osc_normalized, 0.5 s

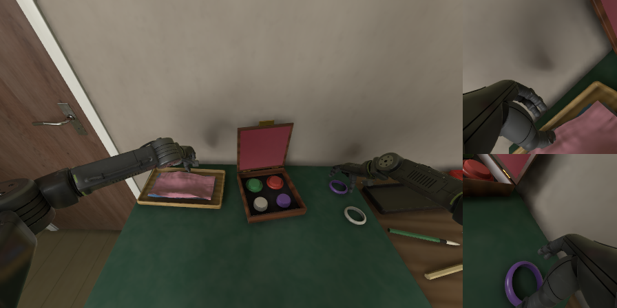R 607 -448 42, 2 1 -100, 91 42 2, 78, tips 13 -6 104, 20 84 106, 5 85 105, -8 34 55, -18 33 50. L 626 157 123, 14 -1 -99, -99 10 -14, 30, tips 13 -18 105, 20 -61 105, 5 -61 105, -8 -33 56, -18 -32 50. Base. Head 0 41. Camera 139 -1 605, 75 0 -66, 0 -100 0

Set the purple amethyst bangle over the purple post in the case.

[0.008, -0.004, -0.133, 0.000, 0.000, 0.000, -0.95, 0.000, 0.000, 0.000, 0.000, 0.000, 0.000, 0.000, 0.000, 0.000, 0.000, 0.000, 0.000, 0.000, 0.000, 0.000, 0.000, 0.000, 0.000, 0.000, 0.000, 0.000, 0.25, 0.000, 0.000, 0.000, 0.000, 0.000, 0.000, 0.000, 0.000, 0.000, 0.000, 0.000, 0.000, 0.000, 0.000, 0.000, 0.000, 0.000, 0.000, 0.000, 0.000]
